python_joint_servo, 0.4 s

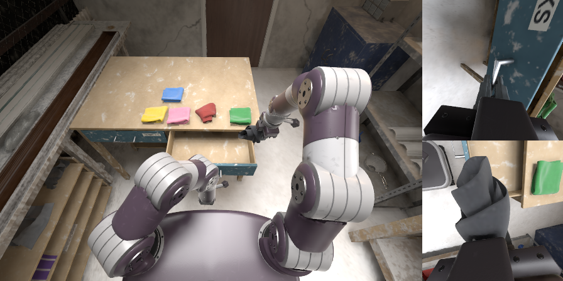R joints 6 21 27 97 5 23 -104, 486 -224 1012, 20 2 -98, 98 7 20, 17. L joints -41 59 70 53 41 -47 91, 414 19 731, 71 1 -71, 71 -1 71, 12. Torso joints 784. Base. Head 0 55. Camera 16 -1 1649, 57 0 -82, 0 -100 0
right.servo_j([0.100, 0.372, 0.468, 1.702, 0.090, 0.402, -1.823])
right.gripper.move(0.017)
left.servo_j([-0.724, 1.033, 1.227, 0.927, 0.709, -0.824, 1.596])
left.gripper.move(0.012)
torso.move(0.784)
base.move(0.000, 0.000, 0.000)
head.move(-0.001, 0.961)

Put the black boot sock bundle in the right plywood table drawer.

right.servo_j([0.101, 0.372, 0.468, 1.702, 0.091, 0.402, -1.823])
right.gripper.move(0.009)
left.servo_j([-0.745, 1.022, 1.242, 0.940, 0.719, -0.833, 1.618])
left.gripper.move(0.000)
head.move(-0.003, 0.961)
